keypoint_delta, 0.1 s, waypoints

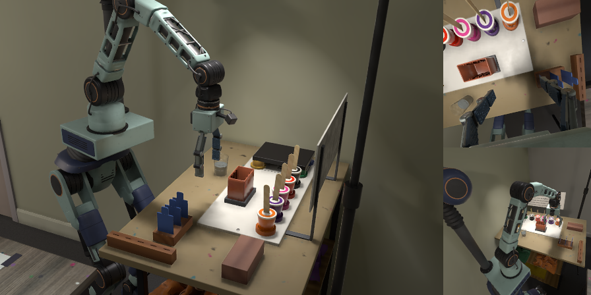R -28 600 1203, 0 100 0, -38 0 -92, 112. Base. Camera 775, 1 41 91, 100 -2 0

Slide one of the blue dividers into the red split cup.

R476500481499500500499499500 B500500500
